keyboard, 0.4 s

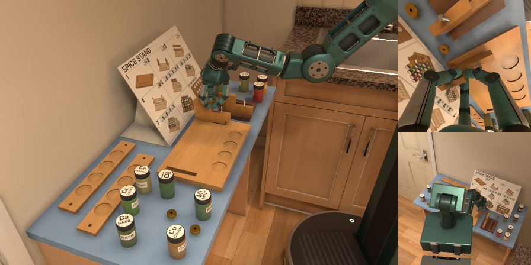R 27 589 1012, -11 99 1, 16 3 -99, 8, tips 0 -15 151, 8 5 151, -11 6 151. Base. Camera 680, -2 57 82, 100 3 0

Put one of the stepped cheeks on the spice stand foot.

> d1 f7 s3 i1 x8
